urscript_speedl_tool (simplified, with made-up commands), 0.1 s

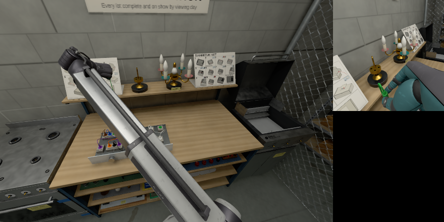R -363 263 689, -37 70 61, 86 0 52, 0, tips 11 40 123, 16 61 122, 7 33 71, -8 29 64, -17 31 57. Base. Camera 825, 0 61 79, 100 0 0

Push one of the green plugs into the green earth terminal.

speedl(in_tool([-0.012, 0.057, 0.226, -0.03, -0.16, 0.00]), a=5)
rq_move(255)
set_thumb([-0.004, 0.021, -0.011])
set_index([-0.002, -0.031, 0.000])
set_middle([0.000, 0.000, 0.000])
set_ring([0.000, 0.000, 0.000])
set_little([0.000, 0.000, 0.000])
set_base([0.000, 0.000, 0.00])
